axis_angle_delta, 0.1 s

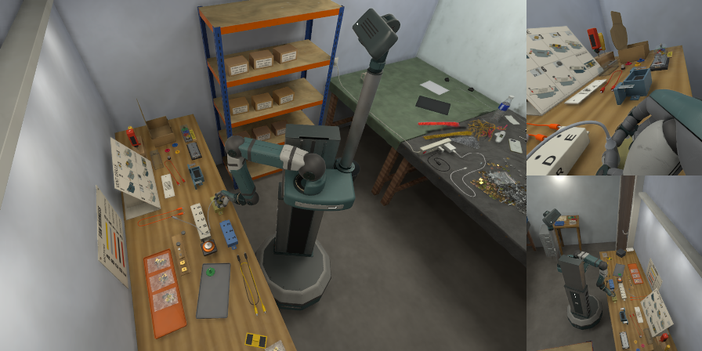R -18 -486 48, 39 -73 -56, -86 -50 6, 2, tips 18 34 106, 18 57 108, 7 45 63. Base. Camera 866 -132 1311, -66 -6 -75, -9 100 0

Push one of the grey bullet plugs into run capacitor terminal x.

position: 0.0 0.1 -0.1; rotation: 0.98 -0.06 -0.19 0.1; gripper: 0.0; thumb: 0.1 1.5 -0.8; index: 0.3 -1.4 -0.8; middle: 0.0 0.0 -0.1
base: 0.0 0.0 0.0
